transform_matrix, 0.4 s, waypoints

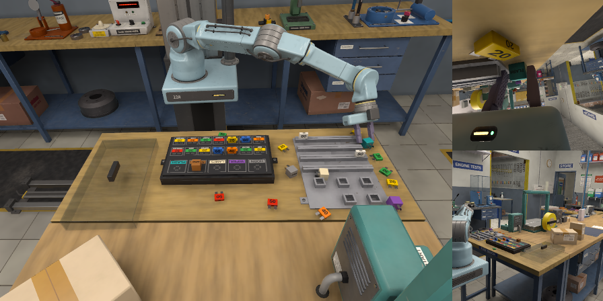R 507 645 882, 61 13 -78, -20 98 0, 33. Base. Camera 1229 185 1485, -75 -3 -66, 1 100 -5
matrix: -0.764 -0.198 0.614 0.507 -0.153 0.980 0.127 0.645 -0.627 0.003 -0.779 0.882; gripper: 0.033
base: 0.000 0.000 0.000

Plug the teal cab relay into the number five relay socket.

matrix: -0.764 -0.198 0.614 0.506 -0.153 0.980 0.126 0.645 -0.627 0.003 -0.779 0.882; gripper: 0.015
